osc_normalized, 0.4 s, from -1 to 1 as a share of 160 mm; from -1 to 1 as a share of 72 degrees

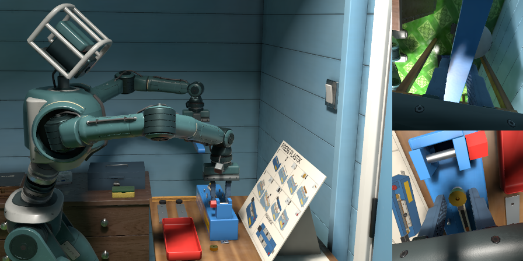R 524 -175 901, 0 0 -100, -100 2 0, 33. L 519 406 972, 0 -1 -100, 100 -1 0, 25. Base. Camera 230 -1763 1477, 13 97 -21, 99 -13 2

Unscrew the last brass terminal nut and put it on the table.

[0.001, 0.003, -0.002, 0.000, -0.001, 0.482, 1.00, 0.000, 0.000, 0.000, 0.000, 0.000, 0.000, 1.00, 0.000, 0.000, 0.000]
